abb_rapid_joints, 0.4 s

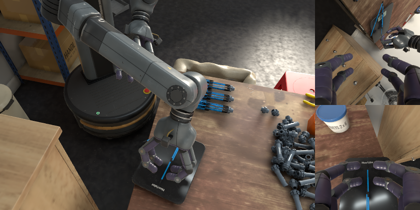R joints 89 2 -113 26 -104 75 -2, 871 -164 59, 30 -47 -83, -85 -53 0, 29, tips 22 -25 156, 22 23 156, -22 23 156, -22 -23 156. L joints 87 46 -95 125 -143 45 98, 570 -97 166, 64 -56 -53, 72 18 67, 79, tips 22 50 176, 22 -49 176, -22 -49 176, -22 49 176. Torso joints 498. Camera 1120 -342 760, -53 33 -78, 52 85 1
T_ROB_R: MoveAbsJ [88.7,2.0,-113.5,25.6,-103.6,75.0,-2.4], vmax, fine, tool0;
T_ROB_R: g_MoveTo 28.6;
T_ROB_R: Set_thumb [22.1,-24.9,155.6];
T_ROB_R: Set_index [22.1,22.9,155.9];
T_ROB_R: Set_middle [-22.1,22.9,155.9];
T_ROB_R: Set_ring [-22.1,-23.0,155.9];
T_ROB_L: MoveAbsJ [87.5,45.6,-94.8,124.9,-142.7,45.4,98.1], vmax, fine, tool0;
T_ROB_L: g_MoveTo 79.4;
T_ROB_L: Set_thumb [22.1,49.5,176.1];
T_ROB_L: Set_index [22.1,-49.0,175.7];
T_ROB_L: Set_middle [-22.1,-49.0,175.6];
T_ROB_L: Set_ring [-22.1,49.0,175.6];
Set_torso [498.2];

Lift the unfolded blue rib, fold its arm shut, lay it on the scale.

T_ROB_R: MoveAbsJ [86.2,0.5,-113.7,22.6,-104.1,73.1,-2.6], vmax, fine, tool0;
T_ROB_R: g_MoveTo 18.9;
T_ROB_R: Set_thumb [22.1,-20.2,154.5];
T_ROB_R: Set_index [22.1,15.4,153.6];
T_ROB_R: Set_middle [-22.1,15.4,153.6];
T_ROB_R: Set_ring [-22.1,-15.4,153.6];
T_ROB_L: g_MoveTo 79.1;
T_ROB_L: Set_thumb [22.1,49.8,175.7];
T_ROB_L: Set_index [22.1,-49.3,175.7];
T_ROB_L: Set_middle [-22.1,-49.3,175.7];
T_ROB_L: Set_ring [-22.1,49.1,175.7];
